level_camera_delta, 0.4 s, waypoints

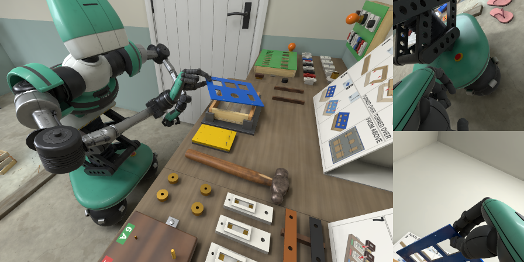R 33 268 619, 100 -1 -7, -1 -100 6, 0, tips 14 42 124, 22 54 125, 6 52 126, -10 43 55, -22 42 50. L -180 758 1011, 0 100 0, 96 0 29, 28, tips 17 -17 107, 16 -76 108, 6 -43 74, -10 -40 66, -21 -39 59. Base. Camera 1185, -1 62 78, 100 2 0

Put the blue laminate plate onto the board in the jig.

R505511507499500493500t505536481i497479490m499482489r500499500l501499501 L500500500500500500501t500500500i501500500m500500500l500500500 B500500500
